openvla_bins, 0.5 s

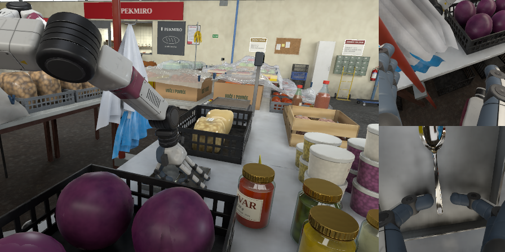R -43 187 798, 13 91 39, 95 0 -32, 21, tips 0 -20 129, 23 101 131, 0 19 131, -23 101 131. L -387 -195 867, 69 63 -37, -65 29 -71, 126, tips 0 76 145, 23 -74 147, 0 -74 147, -23 -74 147. Camera 421, 6 -96 -29

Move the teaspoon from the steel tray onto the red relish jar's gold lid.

128 133 129 127 128 128 31 128 132 128 128 128 128 128 124 128 128 128 128 128 128 128 128 128 128 255 128 128 128 128 128 128 128 128 128 128 128 128
